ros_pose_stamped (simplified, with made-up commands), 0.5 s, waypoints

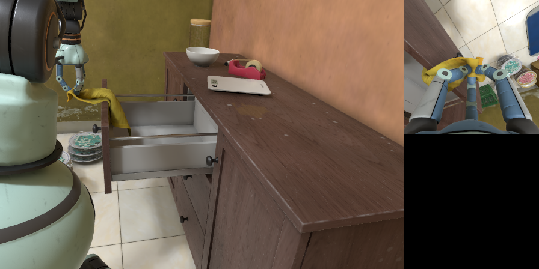R 270 455 780, 0 1 -100, 2 100 1, 5, tips 0 -7 146, 8 9 146, -11 6 146. Camera -176 -478 1115, 69 59 -43, 68 -73 9
pose: {position: {x: 0.2702, y: 0.4545, z: 0.7797}, orientation: {x: 0.009, y: 1.000, z: 0.004, w: 0.001}}
gripper: {position: 0.0048}
thumb: {thumb_x: 0.0000, thumb_y: -0.0073, thumb_z: 0.1462}
index: {index_x: 0.0078, index_y: 0.0088, index_z: 0.1461}
middle: {middle_x: -0.0105, middle_y: 0.0059, middle_z: 0.1463}

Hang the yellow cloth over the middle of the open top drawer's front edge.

pose: {position: {x: 0.2704, y: 0.4556, z: 0.7228}, orientation: {x: 0.009, y: 1.000, z: 0.006, w: 0.001}}
gripper: {position: 0.0349}
thumb: {thumb_x: 0.0000, thumb_y: 0.0220, thumb_z: 0.1250}
index: {index_x: -0.0241, index_y: -0.0140, index_z: 0.1149}
middle: {middle_x: 0.0234, middle_y: -0.0131, middle_z: 0.1164}
